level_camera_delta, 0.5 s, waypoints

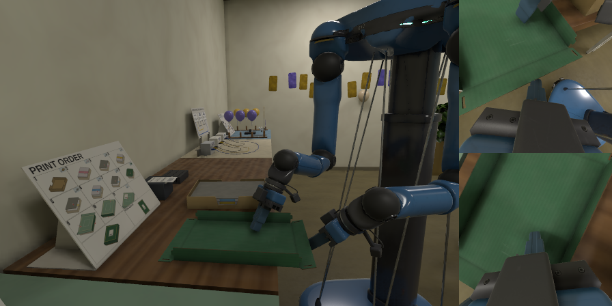R 68 376 728, -46 86 -23, -45 0 89, 0. L 220 394 653, -51 71 49, 69 0 72, 0. Base. Camera 395, -1 19 98, 100 4 0

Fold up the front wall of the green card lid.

R500512500501500498501 L474474503500499500500 B500500500
